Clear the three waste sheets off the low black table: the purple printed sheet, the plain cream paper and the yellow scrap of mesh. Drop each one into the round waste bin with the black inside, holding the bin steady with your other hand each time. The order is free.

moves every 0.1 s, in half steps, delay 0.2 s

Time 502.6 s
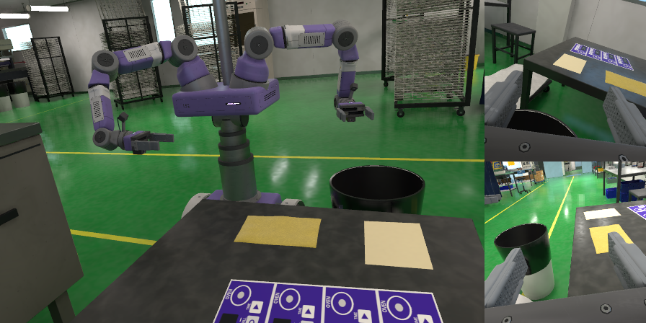C519 R425574540596507473473495404094e365511602 L598582582498507400400495502094e594508615

hold
Re493510512
Re482526532
Re480538538
Re482542542
Re485546542
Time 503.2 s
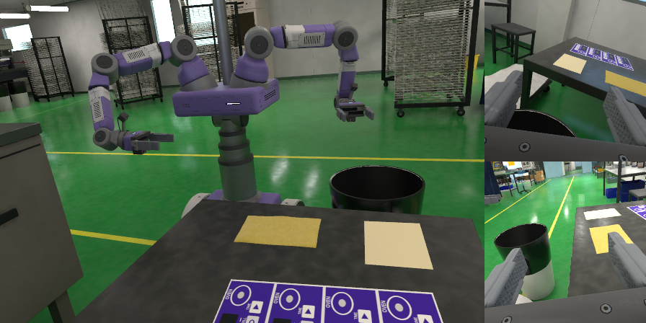C519 R425574540596507472473495404094e364513605 L598582582498507400400495502094e594508615

R500500500e489548543
Re493548541
Re499550537
Re503552535
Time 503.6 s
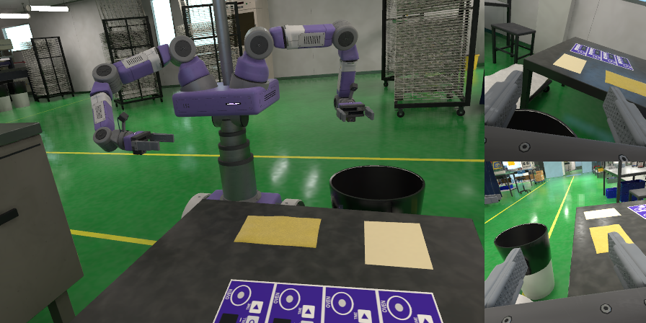C519 R425574540596507472473495404094e360523614 L598582582498507400400495502094e594508615

Re505552532
Re509554530
R508500496500500500476e512544520 L499498492500500500494
R524502489503502502500e510522500 L497496475503500500500
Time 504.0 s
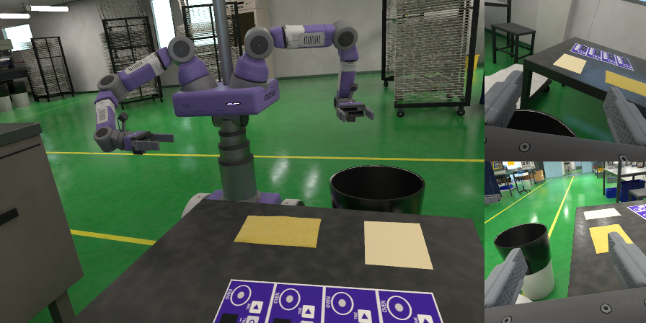C519 R425575540596507472473495404094e361534622 L598582582498507400400495502094e594508615

R546506478505504504500e508506486 L494496452508500499500
R568510469507506508500e511502473 L491494431511500499500
R585512467508506509500 L487490413511502499500
R594514465509508507500 L487490403514502498500
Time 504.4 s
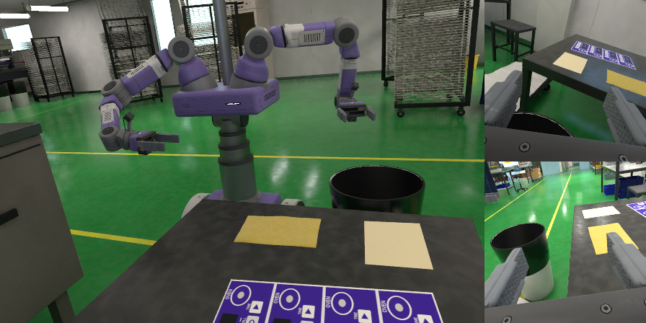C519 R432575537595510471471497404084e363540623 L597582575498511401400496502089e594505611

R600516464511510509500 L485488399514502498500
R602514468511510512500 L484488398514502498500
R602514471511510512500 L486488399514500498500
R603516477511510509500 L487488398514500498500
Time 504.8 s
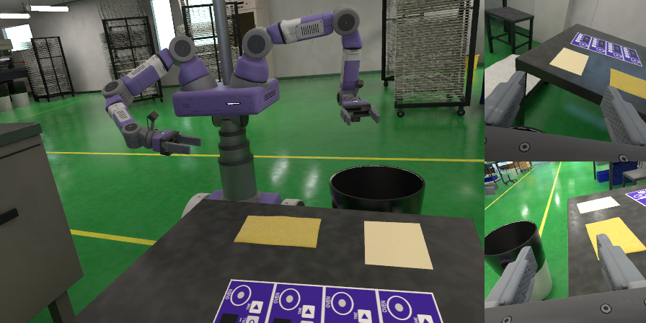C519 R453578529592518466465502406070e367540613 L594579554497520402400497503088e591495598

R603516482511510509500 L487488398516502500500
R605514486513510510500 L486488399516502500500
R606514492513512510500 L486488399514502498500
R605516496513512510500 L486488399515500497500
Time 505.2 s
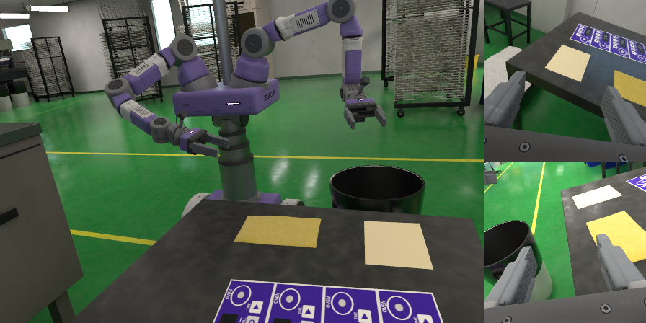C519 R476582525588528462459507409070e375537599 L591577531496531405400497504088e586485586

R604516504513512510500 L487488398515500497500
R603516508513512510500e579474435 L486488399514502498500
R604516514513512510500e587472439 L486488399514502498500
R603514518513512510500e595474445 L488488399514500498500
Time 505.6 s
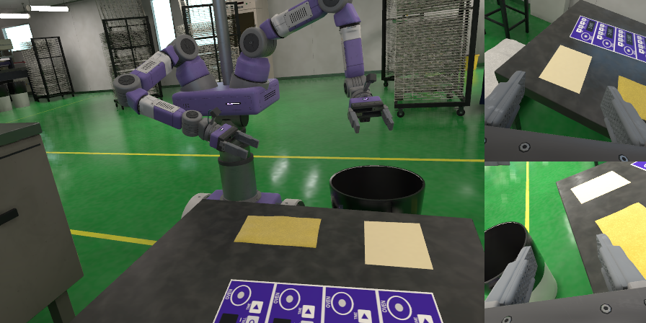C519 R499585524582538458450513414070e389533584 L588574509496542409400498504088e578478575

R601514524514512508500e600478454 L487488400514500498500
R600514528512512507500e603482464 L486486399515502497500
R599516535511512509500 L487488403515502497500
R596514540511512509500 L487490410514500498500
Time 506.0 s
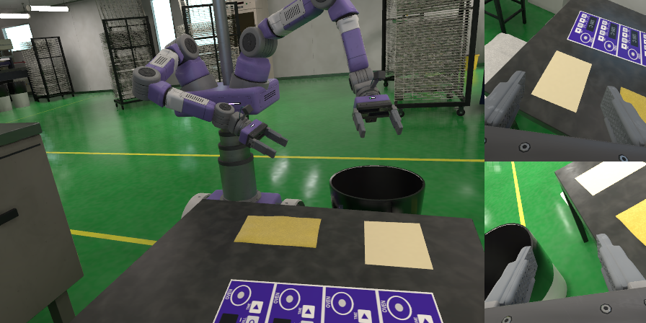C519 R522588529576547455442517420070e409528573 L585571487495551414400499505088e571475567

R595514545512512507500 L490490423511500499500
R593514550512512507500 L493492441507500498500
R592512555512512507500e616476505 L496496463504500498500
R588514557512512507500e628454512 L498496483503500500500
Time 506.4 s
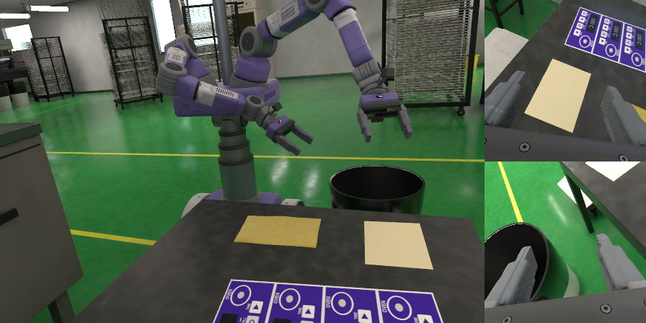C519 R543592538568556453434520428070e432526568 L583569468495559419400500506088e565477560

R585512557512512507500e628450525
R579510558511510506500e615466535
R567508551509508505500e593472538
R549508541508506503500e571484533
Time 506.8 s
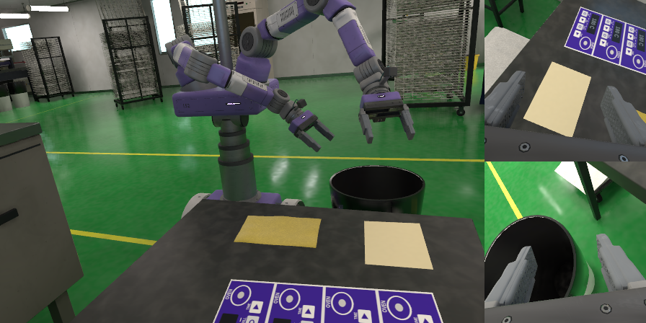C519 R562594550561563453427523436070e459519572 L582568465495560420400500506088e564478558

R531502525503504502500e541494522
R513502513502502501500e517496511
Re503498502
hold
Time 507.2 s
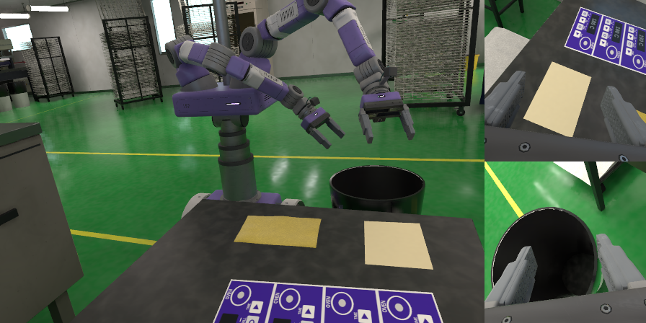C519 R571596558557567453423524440070e475515578 L582569465495560420400500506088e564478558

hold
R500502500 L500504500
R500510500e500510500 L500512500e500512500
R500522500e500524500 L500524500e500524500
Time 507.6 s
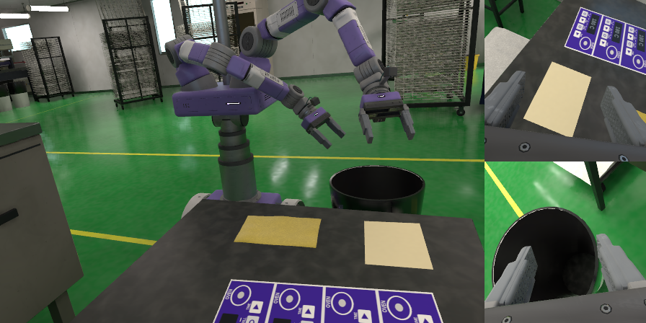C519 R571596558557567453423524440070e475515579 L582569465495560420400500506088e564478558

R500536500e500536500 L500536500e500534500
R500546500e502544501 L500544500e501542498
R500546500e502544501 L500546500e501544498
R500540500e500540500 L500540500e500540500
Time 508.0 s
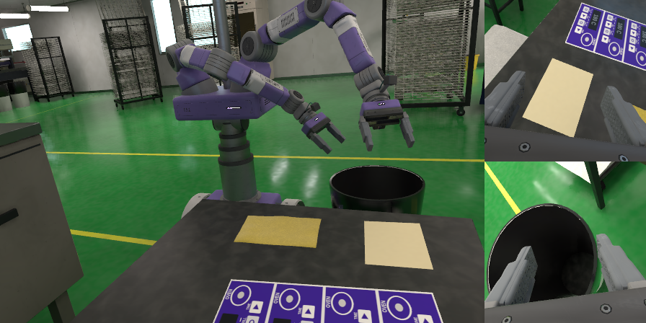C519 R571602558557567453423524440070e475520579 L582575465495560420400500506088e564483558

R500538500e500538500 L500536500e500538500
R500540500e500540500 L500538500e500538500
R500538500e500538500 L500538500e500538500
R500538500e500538500 L500540500e500538500
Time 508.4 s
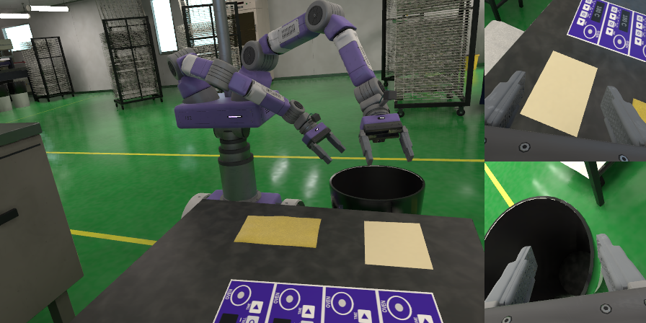C519 R571611558557567453423524440070e475529579 L582584465495560420400500506088e564492558

R500536500e500536500 L500536500e500536500
R500534500e500536500 L500534500e500536500
R500536500e500536500 L500536500e500536500
R500536500e500536500 L500534500e500536500
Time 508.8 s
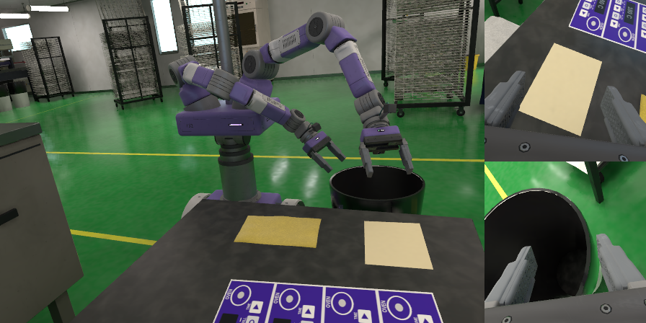C519 R571620558557567453423524440070e475538579 L582592465495560420400500506088e564501557

R500538500e500536500 L500536500e500538500
R500540500e500540500 L500540500e500540500
R500538500e500540500 L500540500e500540500
R500536500e498536499 L500536500e499538502
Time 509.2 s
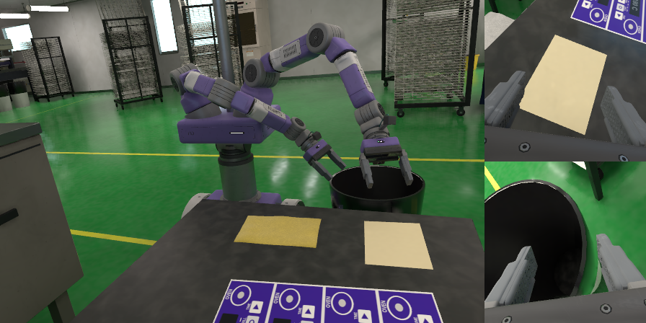C519 R571628558557567453423524440070e475546579 L582601465495560420400500506088e564509558

R500528500e500532497 L500528500e498532503
R500518500e498520499 L500518500e498520503
hold
hold
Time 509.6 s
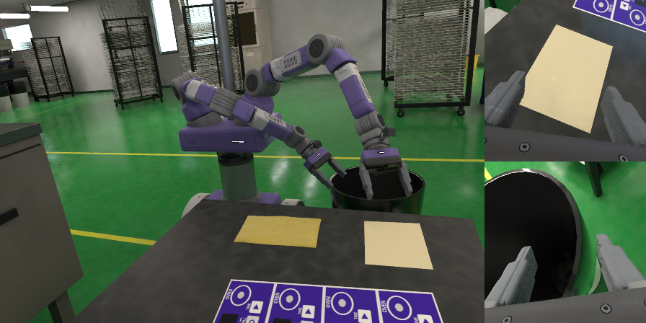C519 R571635558557567453423524440070e475554579 L582608465495560420400500506088e564517558

hold
hold
hold
hold
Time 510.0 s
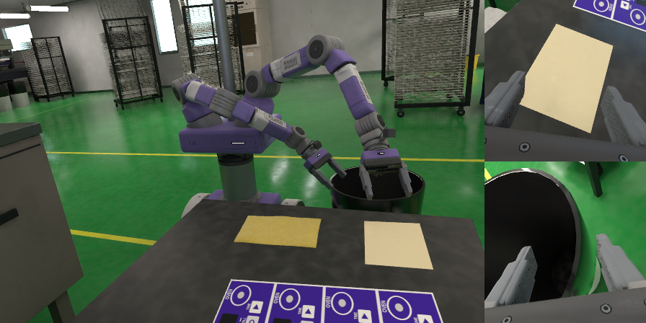C519 R571635558557567453423524440070e475554579 L582608465495560420400500506088e564518558

Re515480507
Re527462514
Re529456518
R501504498500500500470e528468520 L498504496
R505514491500498500500e526490518 L498518486
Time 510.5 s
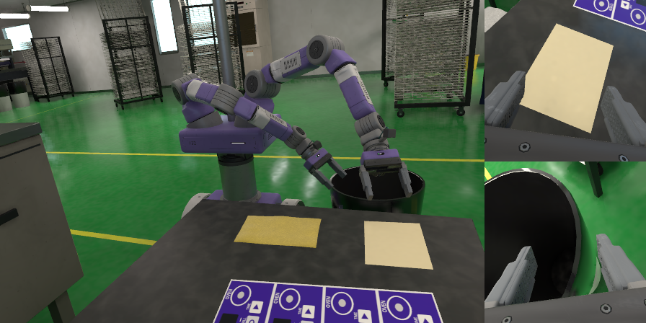C519 R571635558558567453423524440070e478550580 L582608465495560420400500506088e564518558

R511526483500496500500 L497534475
R514536476500496500500 L496548466500498500500
R517540472500494500500 L497552462
R515540471500494500500 L498554468
